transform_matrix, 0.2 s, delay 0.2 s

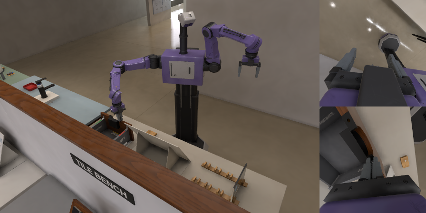R 540 -393 173, 0 0 -100, -80 60 0, 8. L 346 466 498, 0 0 -100, 0 -100 0, 94. Base. Camera 1714 300 1157, -79 -25 -56, -26 96 -6
right matrix: -0.599 -0.801 0.003 0.540 -0.801 0.599 0.000 -0.393 -0.001 -0.002 -1.000 0.173; gripper: 0.008
left matrix: 1.000 0.000 0.000 0.346 0.000 -1.000 0.000 0.466 0.000 0.000 -1.000 0.498; gripper: 0.094
base: 0.000 0.000 0.000

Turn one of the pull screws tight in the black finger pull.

right matrix: -0.894 -0.448 0.002 0.540 -0.448 0.894 -0.002 -0.393 -0.001 -0.003 -1.000 0.174; gripper: 0.000
left matrix: 1.000 0.000 0.002 0.346 0.000 -1.000 0.000 0.466 0.002 0.000 -1.000 0.498
